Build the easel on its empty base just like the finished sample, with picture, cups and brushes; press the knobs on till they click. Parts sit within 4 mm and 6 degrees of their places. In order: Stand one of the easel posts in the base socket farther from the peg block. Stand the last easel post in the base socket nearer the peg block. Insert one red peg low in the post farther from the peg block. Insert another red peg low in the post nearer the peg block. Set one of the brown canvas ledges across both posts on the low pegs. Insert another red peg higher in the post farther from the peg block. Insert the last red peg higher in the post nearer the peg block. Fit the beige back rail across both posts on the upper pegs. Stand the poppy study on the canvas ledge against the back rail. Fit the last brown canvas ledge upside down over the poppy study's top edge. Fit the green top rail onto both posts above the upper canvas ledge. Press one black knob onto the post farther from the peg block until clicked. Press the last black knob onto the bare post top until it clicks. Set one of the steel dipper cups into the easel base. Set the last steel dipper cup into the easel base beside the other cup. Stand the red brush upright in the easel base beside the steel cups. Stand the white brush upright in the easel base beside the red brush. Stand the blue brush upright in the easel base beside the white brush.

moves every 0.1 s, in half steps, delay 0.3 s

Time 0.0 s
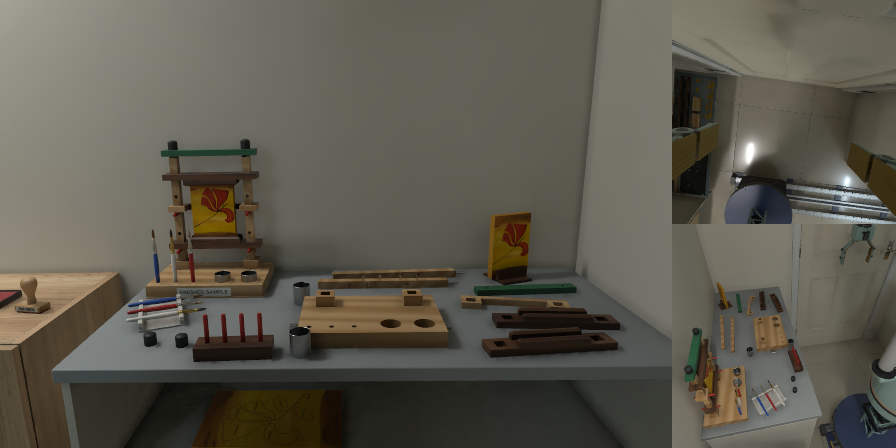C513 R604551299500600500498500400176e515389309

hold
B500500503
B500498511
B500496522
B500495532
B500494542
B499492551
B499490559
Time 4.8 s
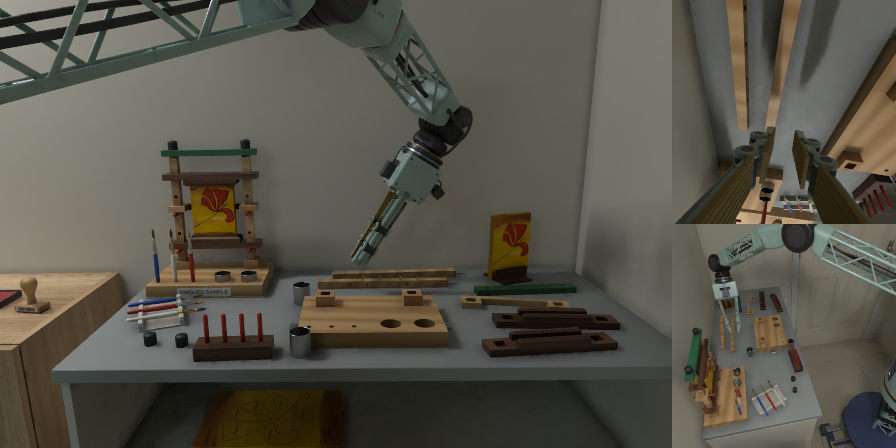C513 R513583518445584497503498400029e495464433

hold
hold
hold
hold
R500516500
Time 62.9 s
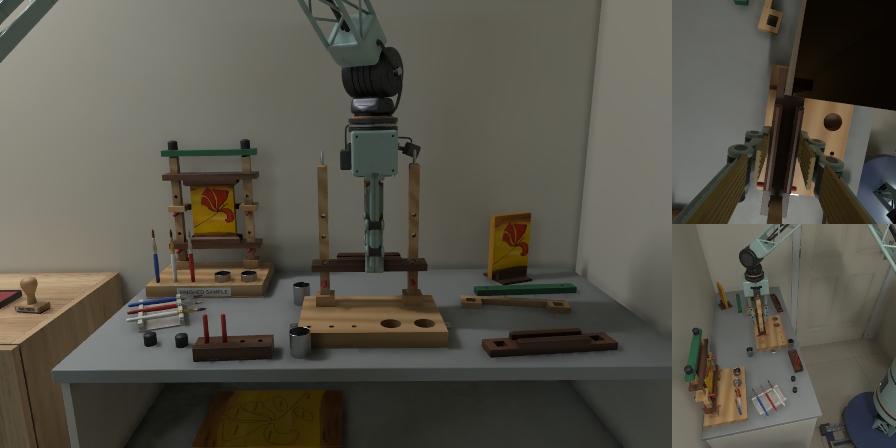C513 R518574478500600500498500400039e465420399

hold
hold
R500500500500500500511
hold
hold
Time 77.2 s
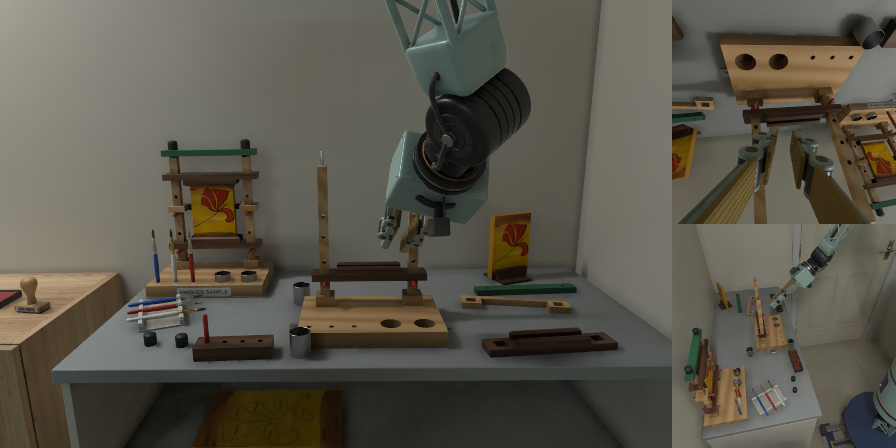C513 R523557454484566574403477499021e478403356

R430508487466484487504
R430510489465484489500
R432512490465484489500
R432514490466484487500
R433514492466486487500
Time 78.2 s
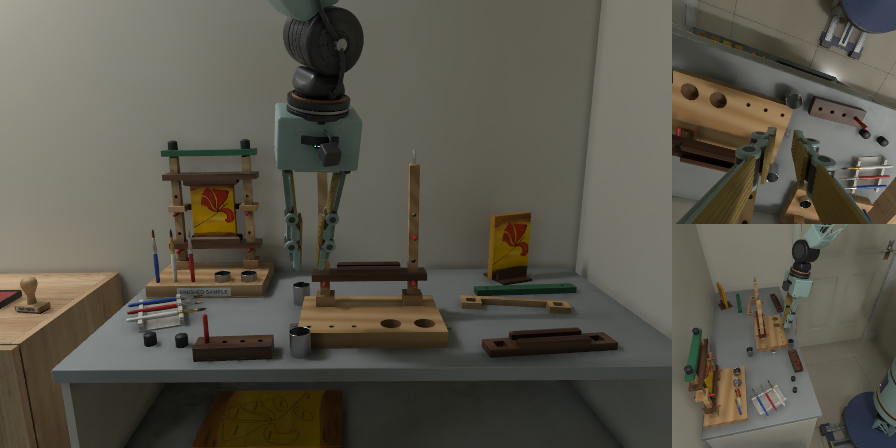C513 R484562446492598517402496479028e444393366

R433520492467486489500
R435520492469486488500
R437518493469486488500
R439518493469486488500
R439520491467486489500
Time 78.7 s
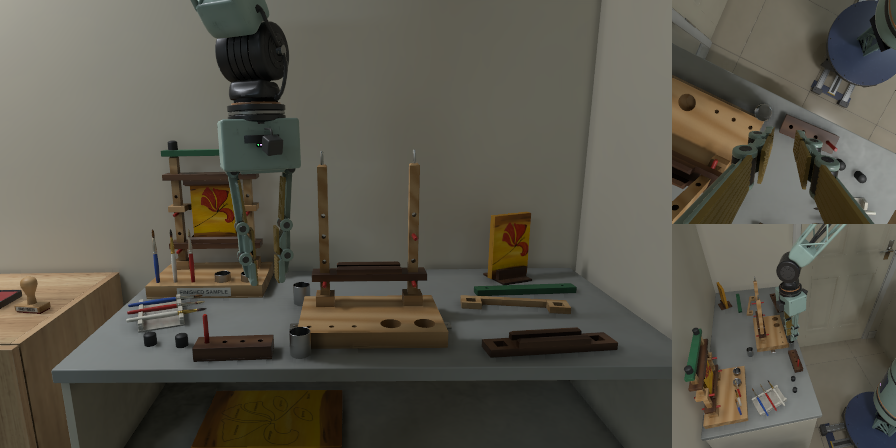C513 R468567444504599490405500468032e432397381

R439518493469486488500
R445516493471488490500
R458512493478490493500
R472508496485494495500
R487502495492498500500
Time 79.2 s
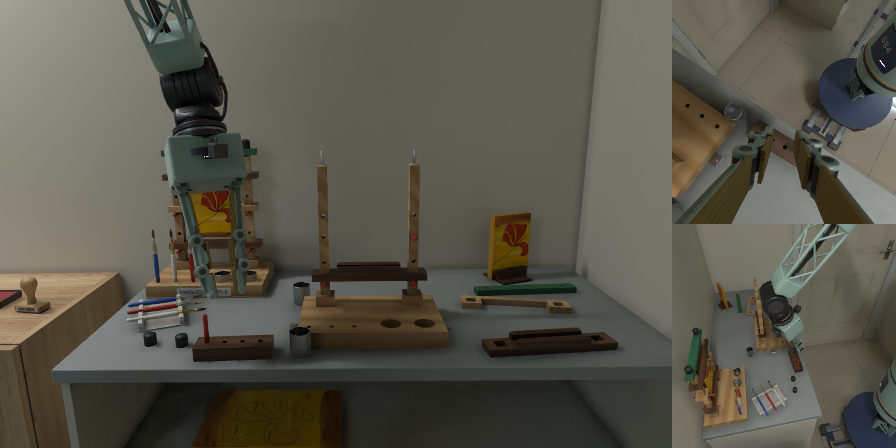C513 R451571442520591464411502455032e419405399

hold
hold
hold
R498514500
R498526500
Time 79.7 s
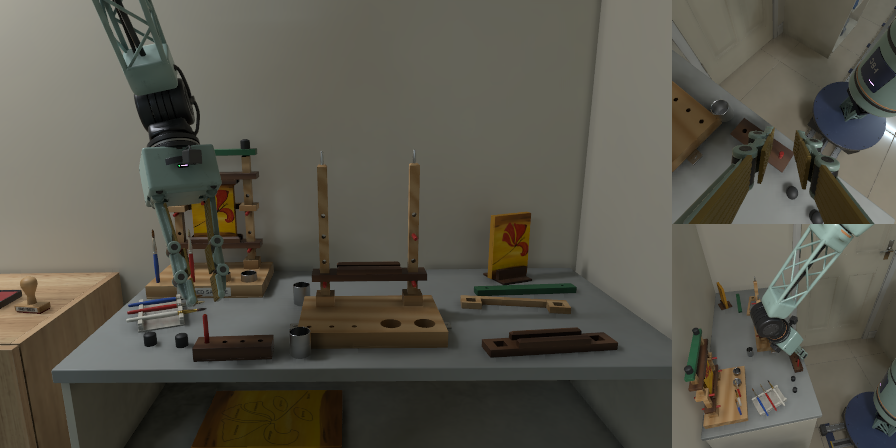C513 R446573441524587456412500452032e415408404

R500534500
R500534498
R500532500
R500526500
R500514500
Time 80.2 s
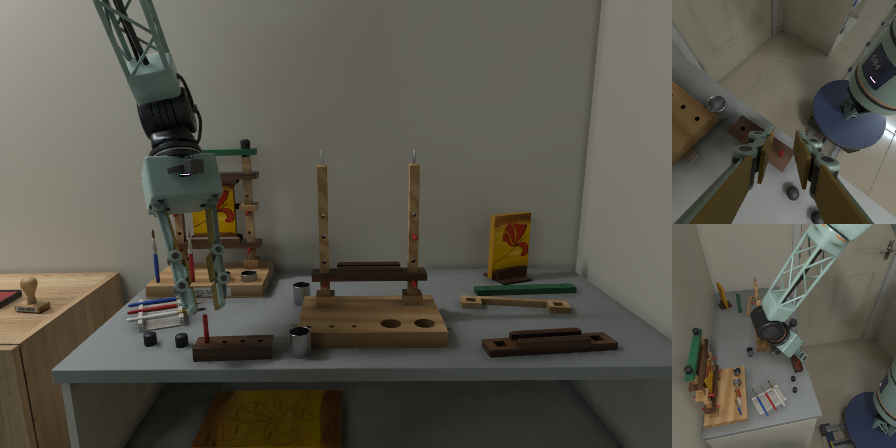C513 R446578441524586456412500452032e416412408

hold
hold
R500500500500500500468
hold
hold
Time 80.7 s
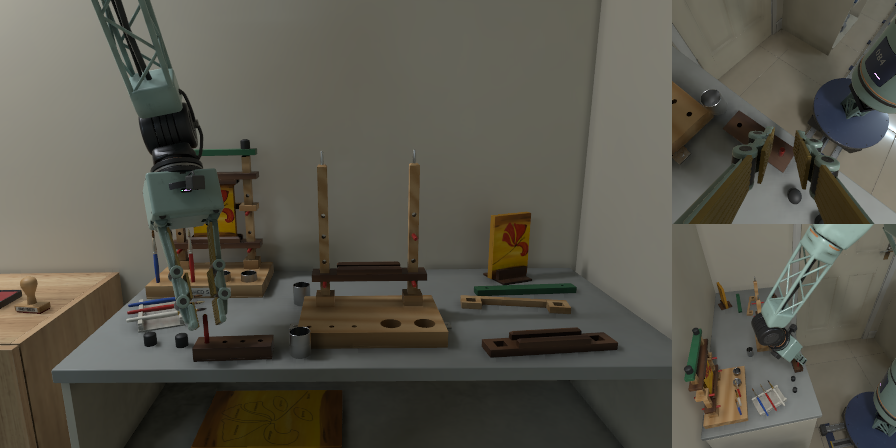C513 R446583441524587456412500452032e416413410

hold
hold
hold
hold
hold
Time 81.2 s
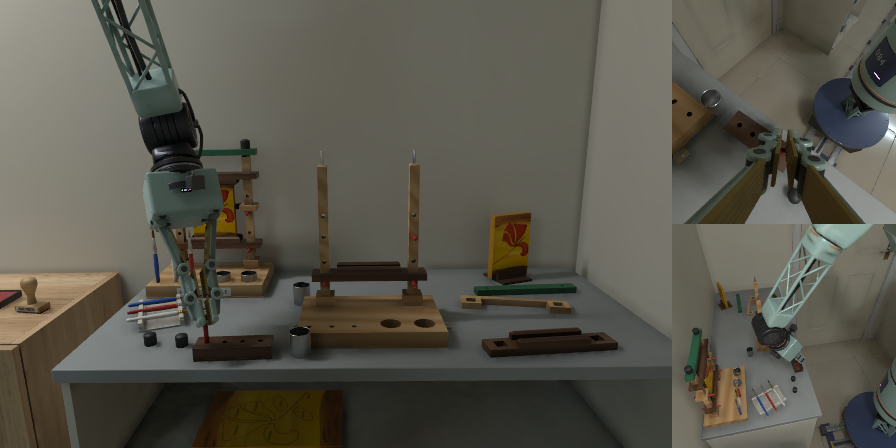C513 R446583441524586456412500452006e416414410

R500482500
R502464500502500502500
R512458499508504507500
R524464499513508512500
R532472497518512519500
R536478496525514521500
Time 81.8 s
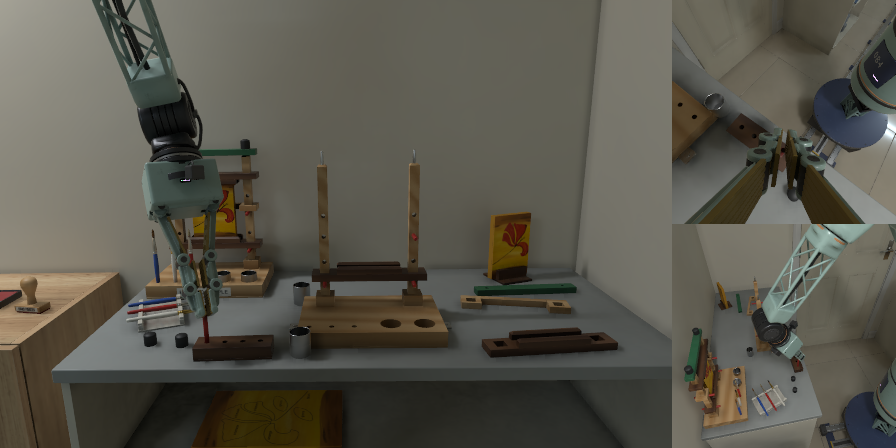C513 R447577441522588458412500452006e417409405

R536482496529514520500
R534484497529514520500
R533486499531514520500
R533488499530516518500
R531488501530516516500
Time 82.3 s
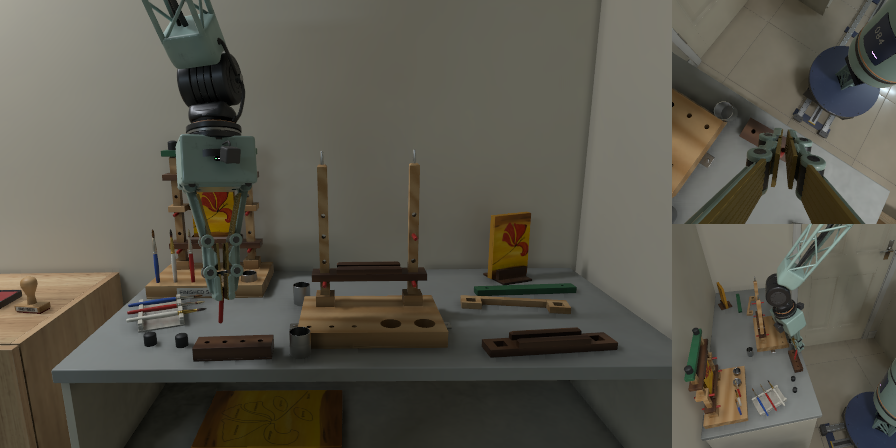C513 R457571440498598480407491464006e430399386

R531490501530516516500
R531490501530516516500
R531490503532516516500
R529490504532516514500
R530492506531516512500
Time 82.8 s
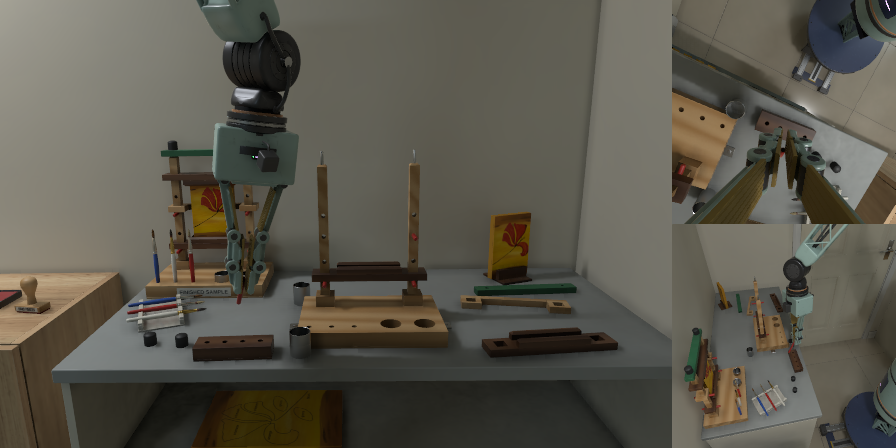C513 R465568441483598507405485474006e440394371

R530494508531516512500
R528494508531516512500
R528494508531516510500
R531496510531516510500
R531496512531518510500
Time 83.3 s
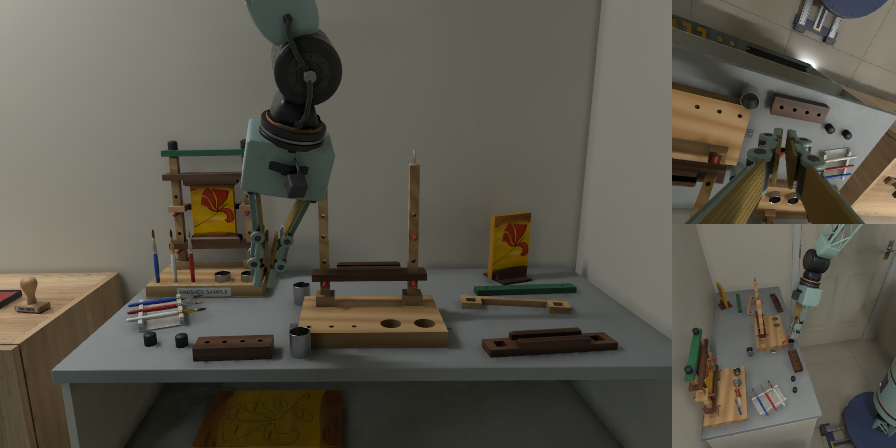C513 R473566442475589537404480483006e450393361

R534494515533518509500
R534494517534520507500
R536496517532520507500
R539494520532520507500
R542494522534518507500
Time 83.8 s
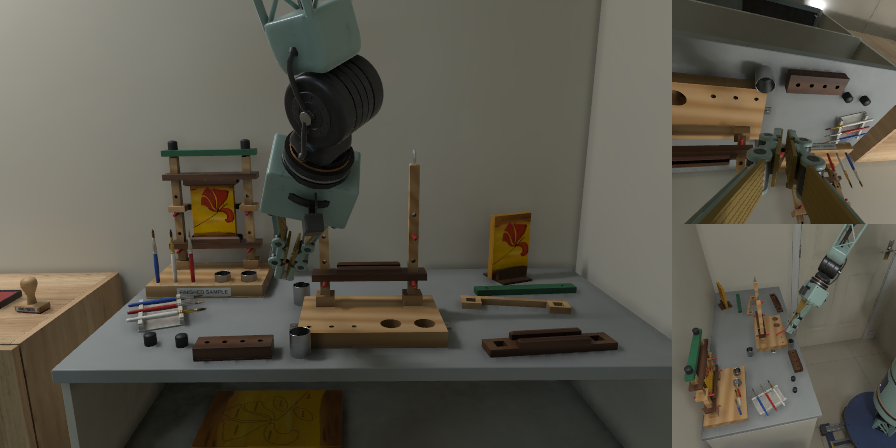C513 R482564446476572565403475493006e463397358

R540496522532516507500
R533496519526514507500
R521498522517510502500
R507500525
R498500519
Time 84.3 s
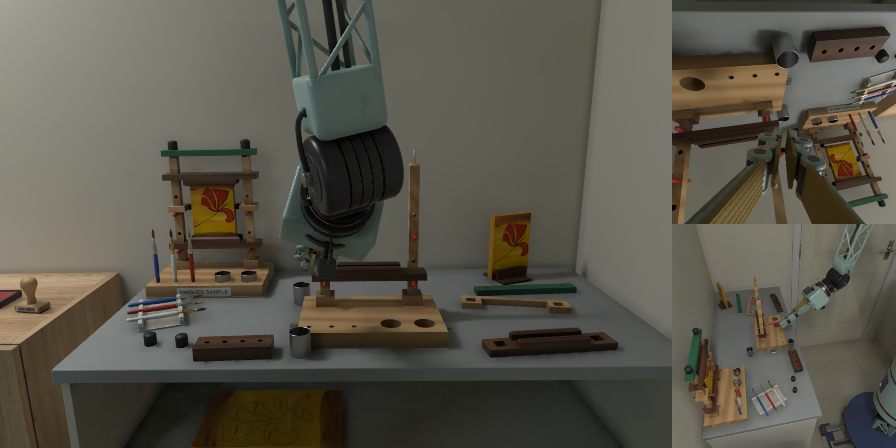C513 R493563451484550585405469501006e480407361

R497498507
hold
R500500500
hold
R500500502
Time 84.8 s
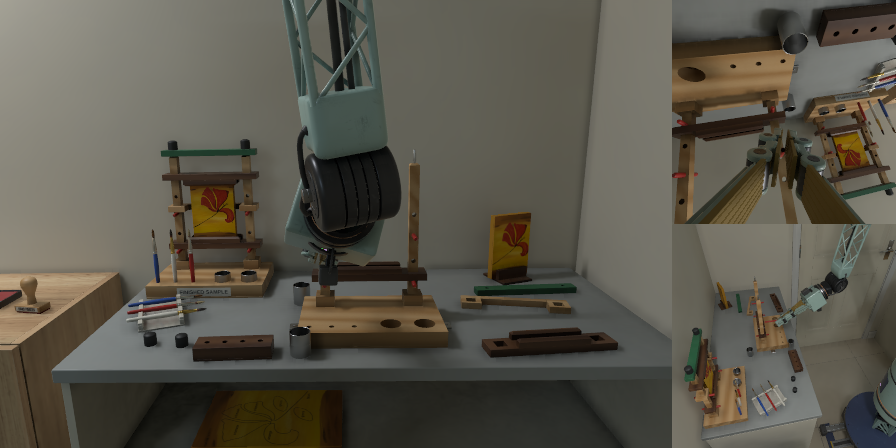C513 R494563455486548587405469502006e481408364

hold
R501500506
R500500510
R501500512
R500500510
R500500510
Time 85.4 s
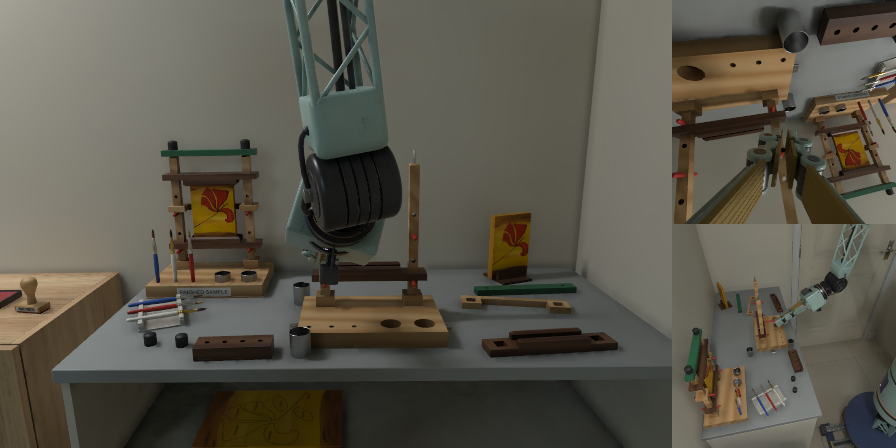C513 R494563456486548587405469502006e481409365

R498500511
R498500511
R500500510
R500500510
R500500510
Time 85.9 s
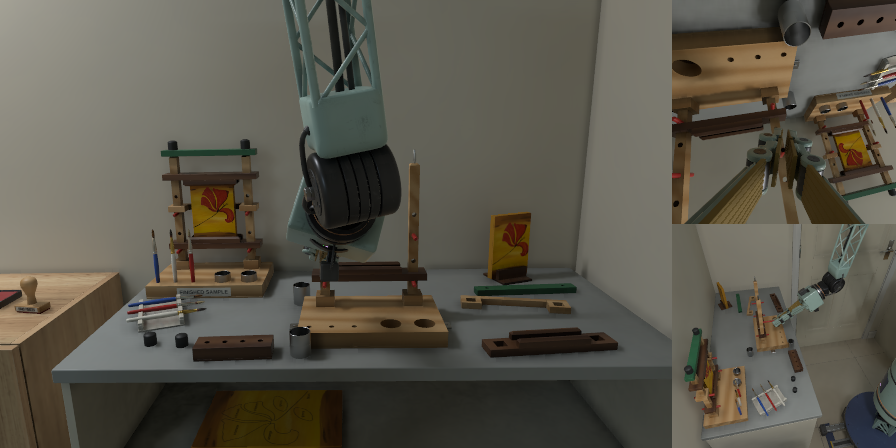C513 R494563459486548587405469502006e480409367

R500500510
R503500512
R503500512
R500500510
R500500510
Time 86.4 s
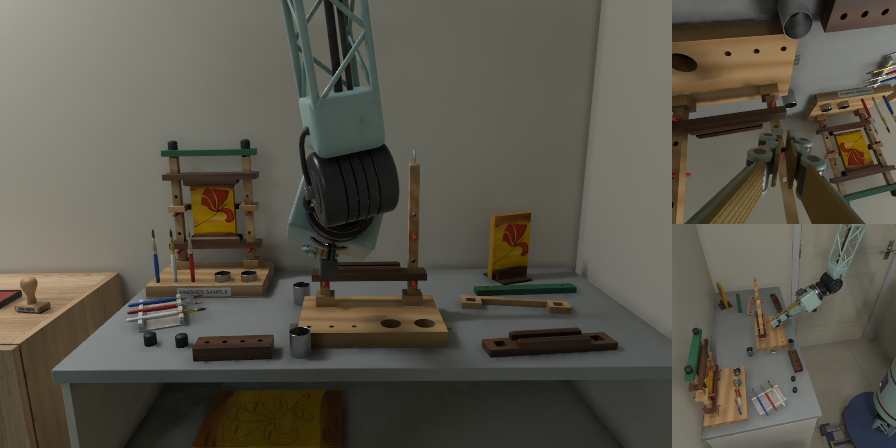C513 R494563462486548587405469502006e480409368

R500500510
R500500510
R500500510
R500500510
R500500510
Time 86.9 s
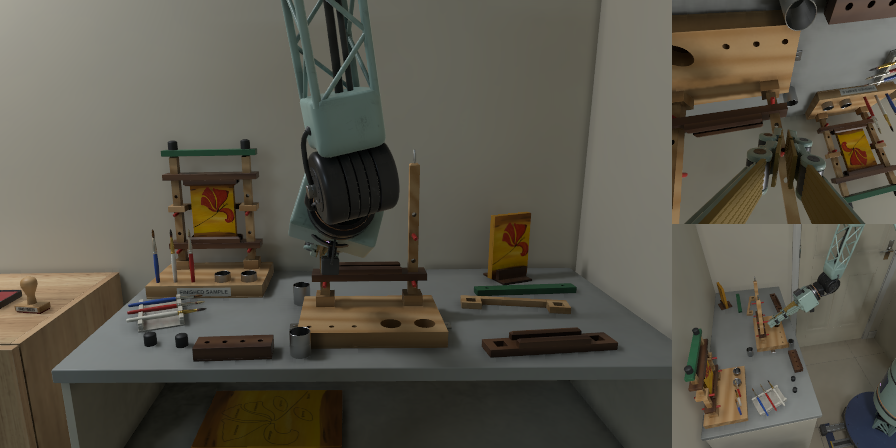C513 R494563465486548587405469502006e479410370

R500500510
R501500512
hold
hold
hold
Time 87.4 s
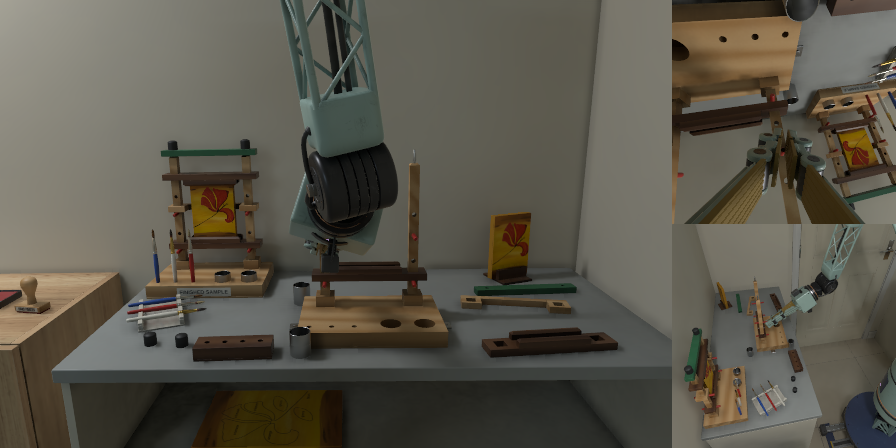C513 R494563468486548587405469502006e479410372

hold
hold
R500500500500500500512
hold
hold
hold
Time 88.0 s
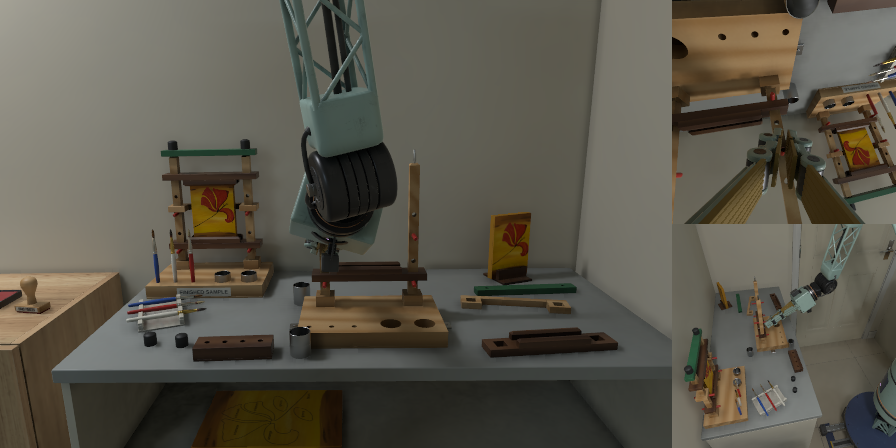C513 R494563468486548587405469502006e478410372

hold
hold
R503490485
R507482468
R522484458497496497500
R539494461494490493500
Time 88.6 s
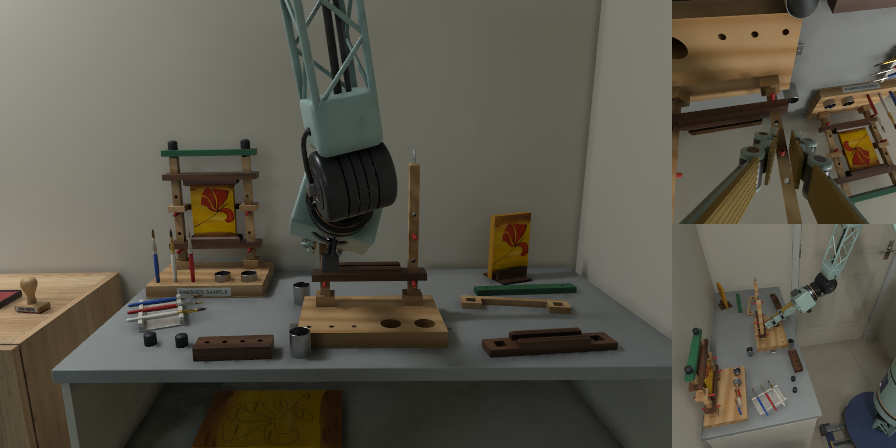C513 R494563468486548587405469502018e478409371

R563506470491482486500
R581516478488476480503
R585522488485474479503
R582520490485474477505
R577518496484474475500
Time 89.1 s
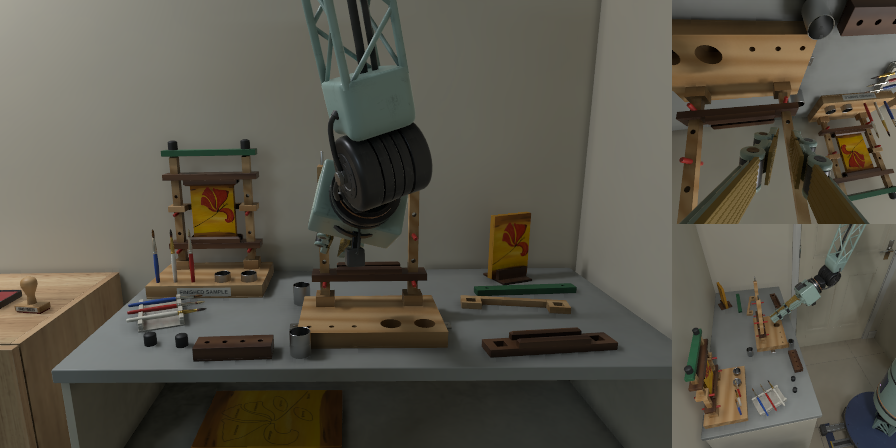C513 R505561458482553583403477494019e483408362

R574518500484476475500
R571516505484476475500
R569516508485476477504
R566514512485476477500
R565514515485474477500
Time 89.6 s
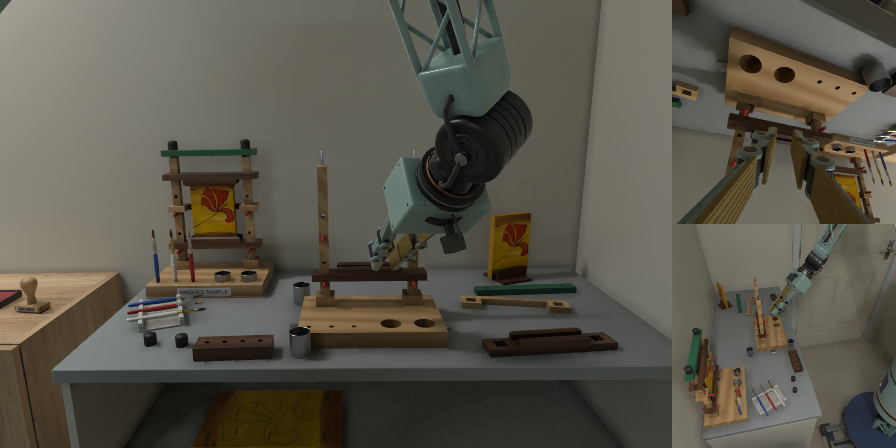C513 R526566457474568569405495469024e491414362

R563516519485474477500
R562516521485474477504
R556514525485474477500
R557516527485474477500
R555516529485474479500
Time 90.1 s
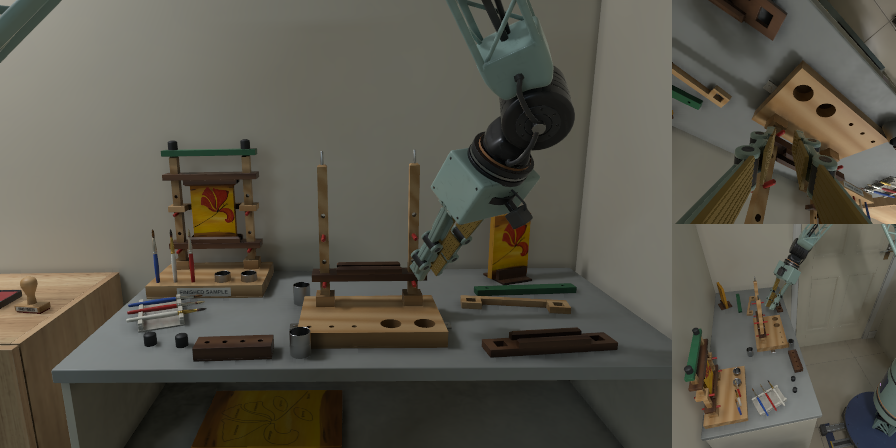C513 R547571460473583549418508443032e497422370

R556516533485474479504
R557518539485472479500
R556518541485472479500
R554520543485472479500
R555520545485472479500
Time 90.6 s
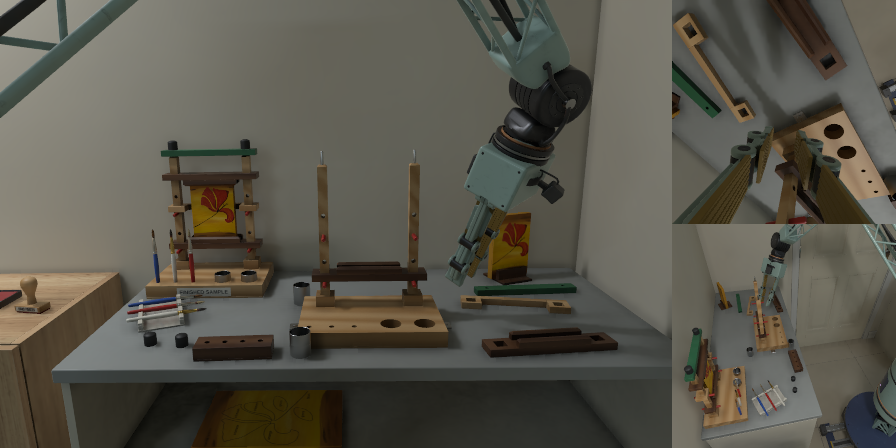C513 R562575467478592532437511424036e502434382

R556522549485472479500
R557524553484472481503
R557526555484472481500
R557528555486472481500
R545522548490478484500
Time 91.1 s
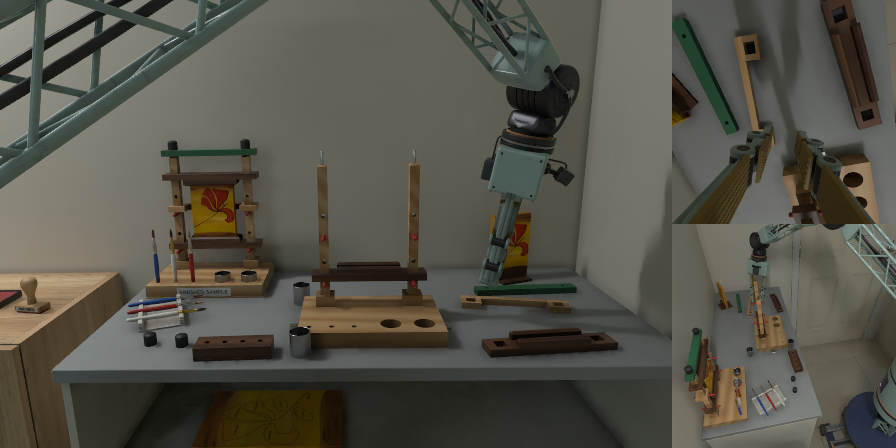C513 R578579478489599512462507408036e506453399

R530518534494486489500
R514510517496494493500
R502504508
hold
hold
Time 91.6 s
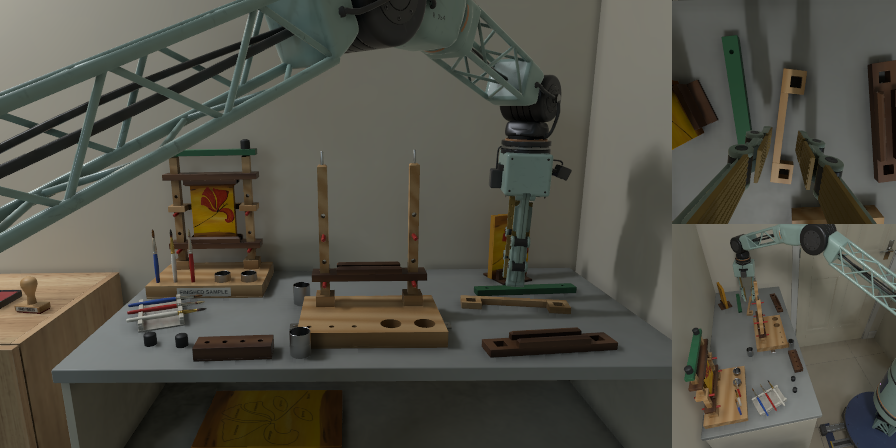C513 R591585490498600499481499402039e510473411

hold
hold
R498518502
R498534502
R500544502
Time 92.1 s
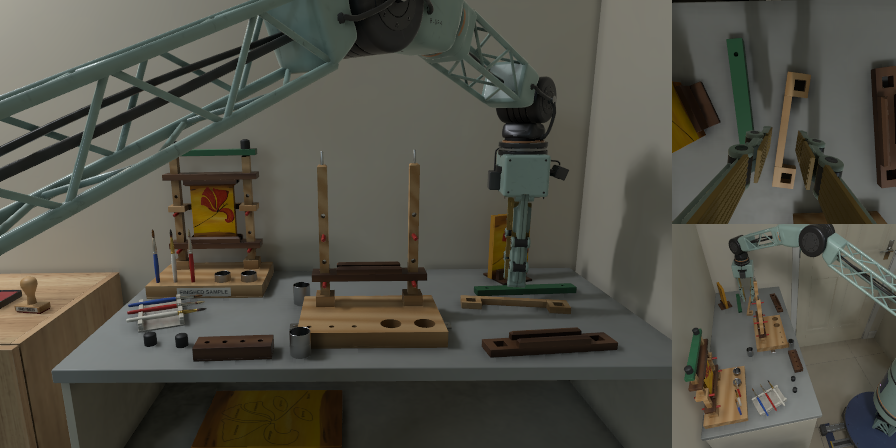C513 R591585490500600499482499402039e509472411

R500540500
R500536500
R500532500
R500518500
hold
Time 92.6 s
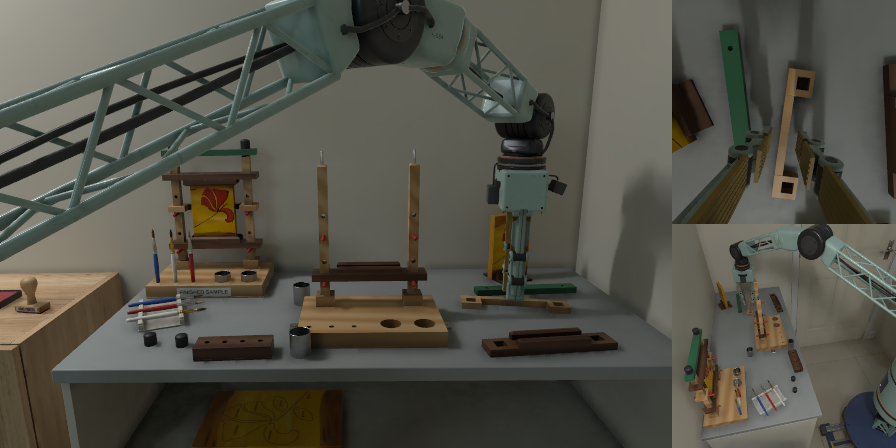C513 R591595490500600499482499402039e510476412

R500502500
R500502500500500500462
hold
hold
hold
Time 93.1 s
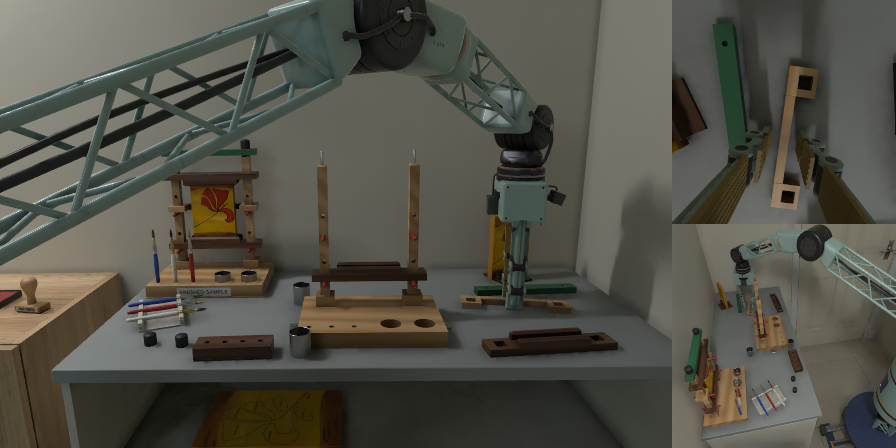C513 R591597490500600500482500402039e510477412

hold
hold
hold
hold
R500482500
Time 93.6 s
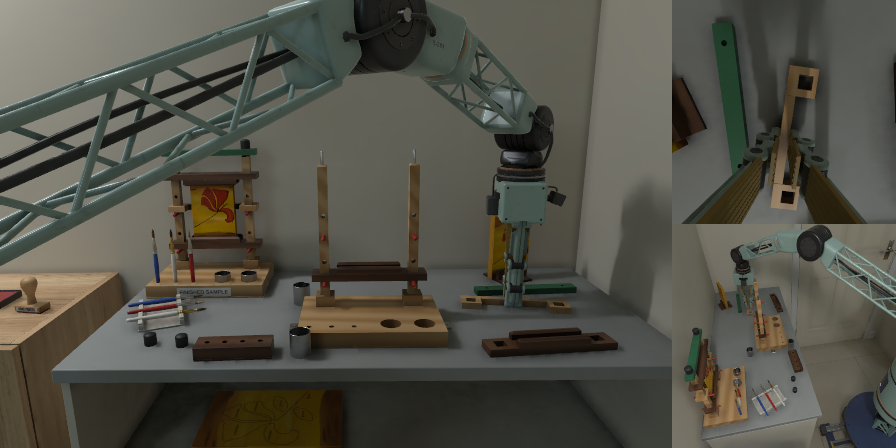C513 R591598490500600500482500402012e510477412

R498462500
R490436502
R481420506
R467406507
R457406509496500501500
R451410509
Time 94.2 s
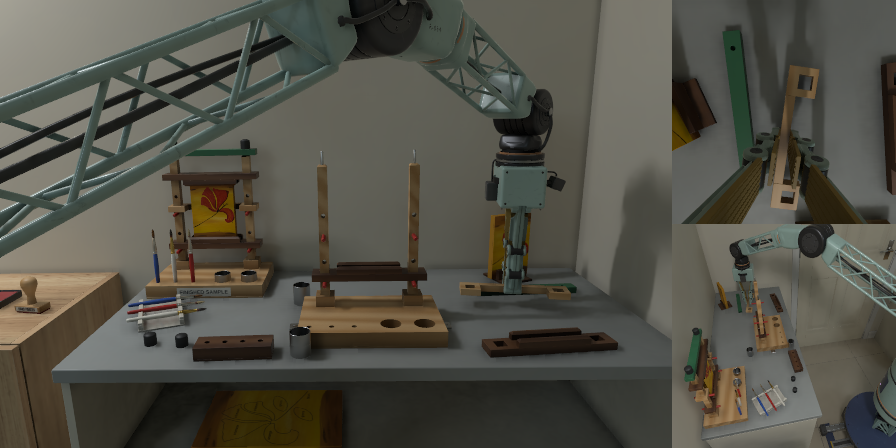C513 R589585491500600500482500402014e507470411

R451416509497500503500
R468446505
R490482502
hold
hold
